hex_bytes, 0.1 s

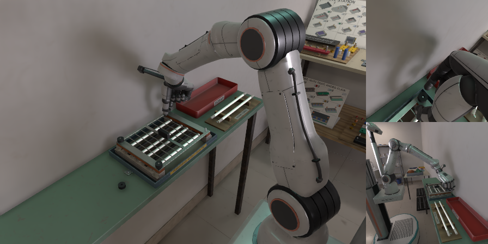R -71 629 983, -20 98 5, 29 1 96, 24, tips 21 35 176, 21 99 178, 9 62 106, -14 57 94, -30 55 84. Base. Camera 1570, -1 58 81, 100 2 0

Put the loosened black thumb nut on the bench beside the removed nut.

80680B7E37EC800867D3B800800800800800800800800800800800800800800800800800800
